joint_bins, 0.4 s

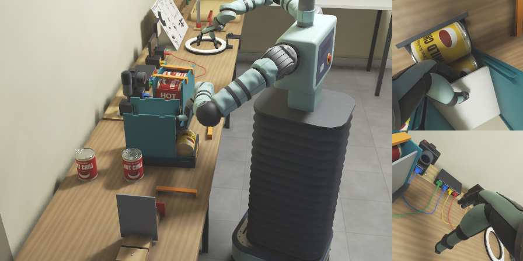R joints 82 67 -78 110 -143 76 -131, 528 -205 272, 0 0 -100, 100 0 0, 81, tips 13 -10 103, 18 89 104, 3 90 105. L joints 38 59 -61 119 62 -123 -28, 426 348 137, 67 72 -19, 17 10 98, 16, tips 13 -25 104, 18 -55 105, 3 -54 105. Torso joints 330. Base. Camera -451 1794 1177, 39 -75 -53, -89 -46 -1

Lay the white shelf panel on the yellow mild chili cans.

128 128 128 128 128 128 128 255 128 128 128 128 128 128 128 128 128 120 129 128 154 144 94 159 46 128 128 128 128 129 128 128 128 128 128 128 128 128
